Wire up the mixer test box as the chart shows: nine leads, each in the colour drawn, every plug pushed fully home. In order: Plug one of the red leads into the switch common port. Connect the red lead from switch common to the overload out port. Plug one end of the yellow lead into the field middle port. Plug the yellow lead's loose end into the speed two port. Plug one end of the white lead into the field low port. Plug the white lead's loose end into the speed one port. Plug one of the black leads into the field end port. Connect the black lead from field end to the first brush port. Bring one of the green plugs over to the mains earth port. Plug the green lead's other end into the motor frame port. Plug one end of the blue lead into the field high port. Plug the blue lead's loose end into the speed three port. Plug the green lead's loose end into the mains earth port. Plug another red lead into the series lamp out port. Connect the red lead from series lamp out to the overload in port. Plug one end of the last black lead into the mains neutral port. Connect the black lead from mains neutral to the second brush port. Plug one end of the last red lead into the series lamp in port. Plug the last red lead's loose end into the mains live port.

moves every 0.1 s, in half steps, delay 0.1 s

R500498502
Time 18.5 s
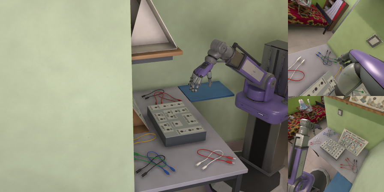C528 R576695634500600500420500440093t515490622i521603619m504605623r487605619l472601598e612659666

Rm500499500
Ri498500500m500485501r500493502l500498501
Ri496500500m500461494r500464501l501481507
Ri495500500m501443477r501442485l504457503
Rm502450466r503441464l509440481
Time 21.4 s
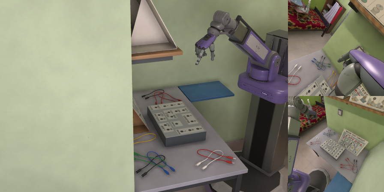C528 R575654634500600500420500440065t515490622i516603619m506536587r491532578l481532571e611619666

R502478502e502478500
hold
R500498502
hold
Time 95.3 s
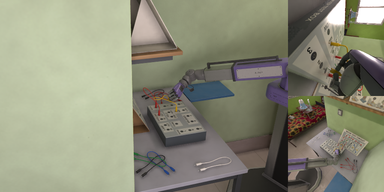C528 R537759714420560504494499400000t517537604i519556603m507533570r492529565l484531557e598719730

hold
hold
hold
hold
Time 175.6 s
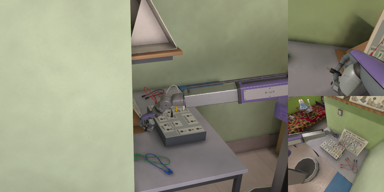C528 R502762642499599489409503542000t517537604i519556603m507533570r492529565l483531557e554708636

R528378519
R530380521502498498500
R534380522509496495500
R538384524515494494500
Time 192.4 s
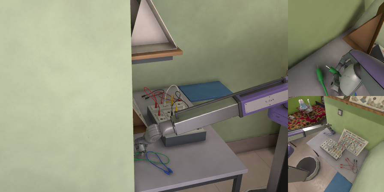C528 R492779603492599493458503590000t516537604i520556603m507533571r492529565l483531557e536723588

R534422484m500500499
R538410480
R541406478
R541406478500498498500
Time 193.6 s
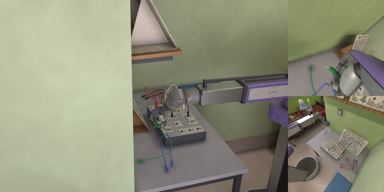C528 R517724589500600498427502568000t517537604i519556603m507533570r492529565l483531557e564675581

R541422478509450493500
R539426478511450493500
R539428478513450495500
R539430478512448497500
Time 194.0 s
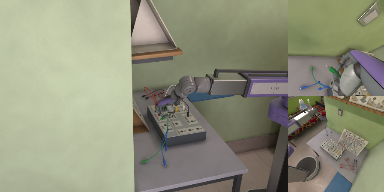C528 R526707584504600508406501534000t518537604i519556603m507533570r492529565l483531557e574662581

R539430478510448497500
R541430476510450497500t503519486i503486490
R545428475512450499500
R549428475512450501500
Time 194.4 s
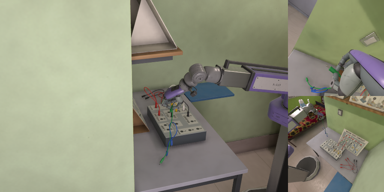C528 R534693579500598518400500498000t517537604i520556603m507533570r492529565l483531557e584651582

R551428473510454501500
R553432472508460501500
R549444475506472501500
R541458478504484500500
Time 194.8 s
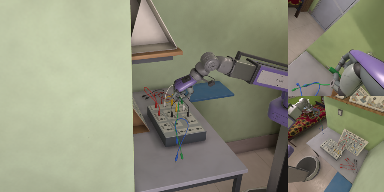C528 R544680574493597523404500473000t517538604i520556603m507533570r492529565l483531557e594640582

R528474487502492500500
R515488494
hold
hold
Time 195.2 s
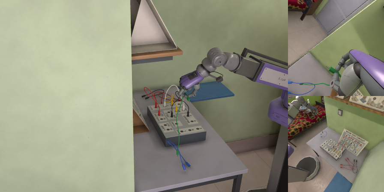C528 R547678573493597523404500471000t517538604i520556603m507533570r492529565l483531557e598638581

hold
hold
hold
hold
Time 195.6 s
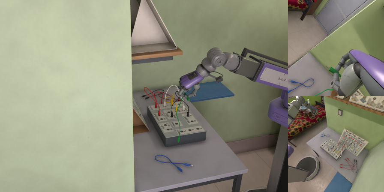C528 R547678573493597523404500471000t517538604i520556603m507533570r492529565l483531557e598638581

hold
hold
Rt505519485i503486491
hold
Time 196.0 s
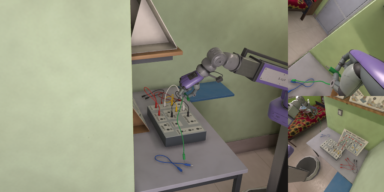C528 R547678573493597523404500471000t517538604i519556603m507533570r492529565l483531557e597638581

hold
hold
hold
hold
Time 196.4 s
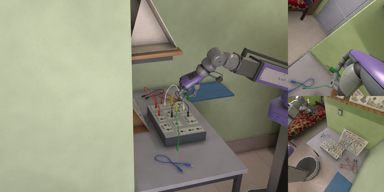C528 R547678573493597523404500471000t518538604i519556603m507533570r492529565l483531557e597638581

hold
hold
hold
hold
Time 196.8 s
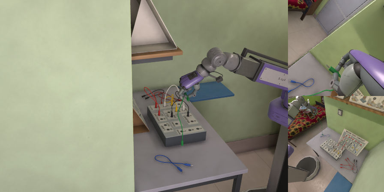C528 R547678573493597523404500471000t518538604i519556603m507533570r492529565l483531557e597638581

hold
hold
hold
hold
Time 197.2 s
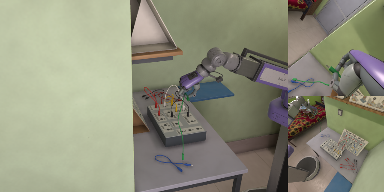C528 R547678573493597523404500471000t518538604i519556603m507533570r492529565l483531557e597638581

hold
hold
hold
hold
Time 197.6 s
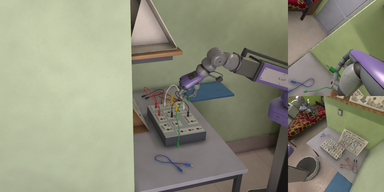C528 R547678573493597523404500471000t518538604i519556603m507533570r492529565l483531557e597638581

hold
hold
hold
hold
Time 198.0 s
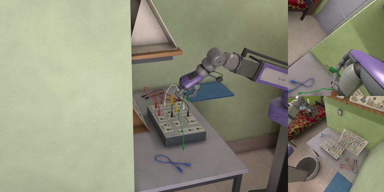C528 R547678573493597523404500471000t518538604i519556603m507533570r492529565l483531557e597638581

hold
Rt503519484i503487492
hold
hold
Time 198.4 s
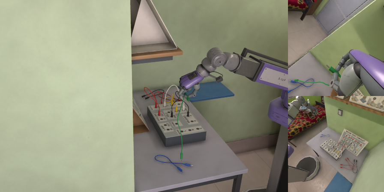C528 R547678573493597523404500471000t518538604i519556603m507533570r492529565l483531557e597638581

hold
hold
hold
hold
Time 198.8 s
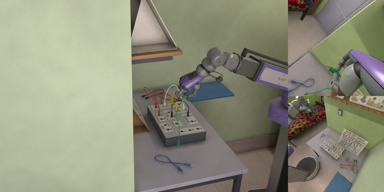C528 R547678573493597523404500471000t518538604i519556603m507533570r492529565l483531557e597638581

hold
hold
hold
hold
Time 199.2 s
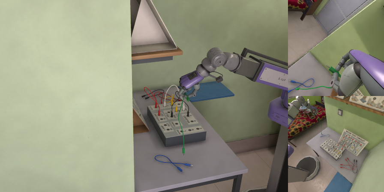C528 R547678573493597523404500471000t518538604i519556603m507533570r492529565l483531557e597638581

hold
hold
hold
hold
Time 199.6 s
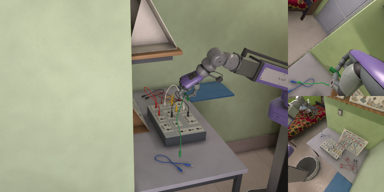C528 R547678573493597523404500471000t518538604i519556603m507533570r492529565l483531557e597638581

hold
hold
hold
hold
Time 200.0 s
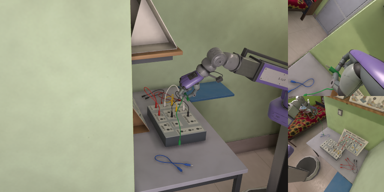C528 R547678573493597523404500471000t518538604i519556603m507533570r492529565l483531557e597638581

hold
hold
hold
hold
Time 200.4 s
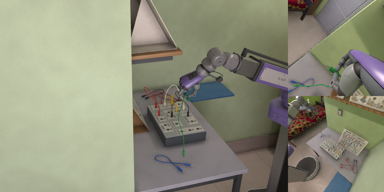C528 R547678573493597523404500471000t518538604i519556603m507533570r492529565l483531557e597638581

Rt503519483
hold
hold
hold
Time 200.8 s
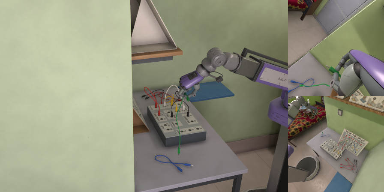C528 R547678573493597523404500471000t518538604i519557603m507533570r492529565l483531557e597638581

hold
hold
hold
hold
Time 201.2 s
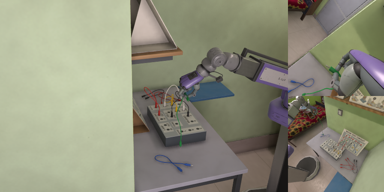C528 R547678573493597523404500471000t518538604i519557603m507533570r492529565l483531557e597638581

hold
hold
hold
hold
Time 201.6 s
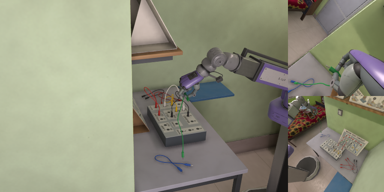C528 R547678573493597523404500471000t518538604i519557603m507533570r492529565l483531557e597638581

hold
hold
hold
hold
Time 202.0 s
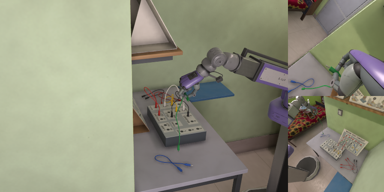C528 R547678573493597523404500471000t518538604i519557603m507533570r492529565l483531557e597638581

hold
hold
hold
hold
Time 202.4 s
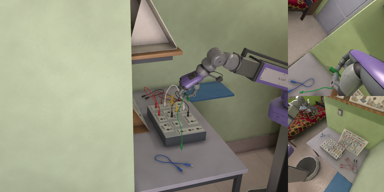C528 R547678573493597523404500471000t518538604i519557603m507533570r492529565l483531557e597638581

hold
hold
hold
R496494522
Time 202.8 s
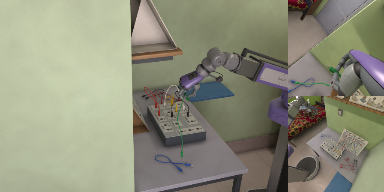C528 R547678573493597523404500471000t518538604i519557603m507533570r492529565l483531557e597638581

R491486543
R486478569500502500500
R483474585
R477472598504504500500
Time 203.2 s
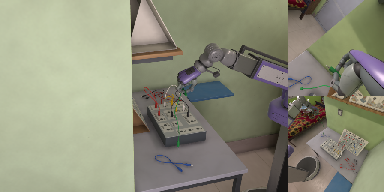C528 R544674585493597523404500472000t518538604i519557603m507533570r492529565l483531557e595635590

R474472608506508503500
R472472612508512503500
R472474614512514503500t504519482i503487493
R470482611514514504500
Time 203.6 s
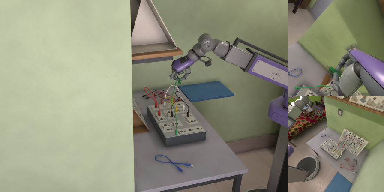C528 R537668610494595530402500480000t518538604i519557604m507533570r492529565l483531557e590630605

R468488611516518504500
R466494611516520502500
R466498613518522502500
R468500611520522502500
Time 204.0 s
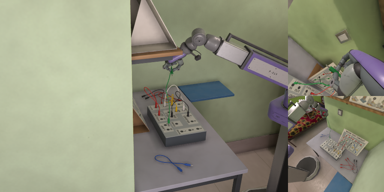C528 R530667634498592540400500494000t518538604i519557604m507533570r492529565l483531557e583630618

R470508607522524500500
R476540590522526500500
R485574567522526500500
R500600534522526498500
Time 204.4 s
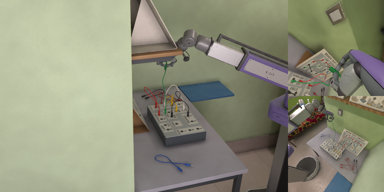C528 R526675650505586551400500509000t518538604i519557604m507533570r492529565l483531557e576638624

R515612510523526496500
R535612496523526496500
R553604492521526496500
R569596491519524496500
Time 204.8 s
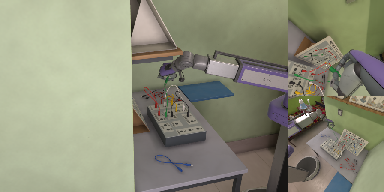C528 R535699652519576562404500529000t518538604i519557604m507533570r492529565l483531557e576660617

R579588493519524494500
R585580495517522492500
R589576496515520492500
R591578496513520493500
